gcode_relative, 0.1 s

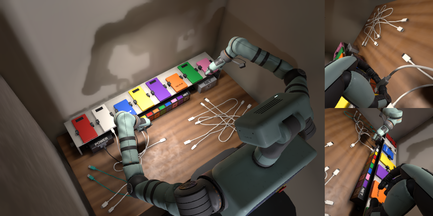R 498 -267 1043, 8 -2 -100, 26 97 0, 11, tips 14 22 90, 14 56 91, 5 37 63. L 497 141 894, 12 -1 -99, 10 100 0, 2, tips 17 -29 90, 15 -49 92, 5 -38 52. Base. Camera -61 446 2074, 44 -32 -84, -56 -83 2

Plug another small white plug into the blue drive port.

T1 G91 G1 X0.0 Y0.0 Z0.0 A0.0 B0.0 C0.0 S11.4
T2 G91 G1 X-4.0 Y-11.0 Z-3.2 A-0.4 B-1.3 C-6.3 S0.0
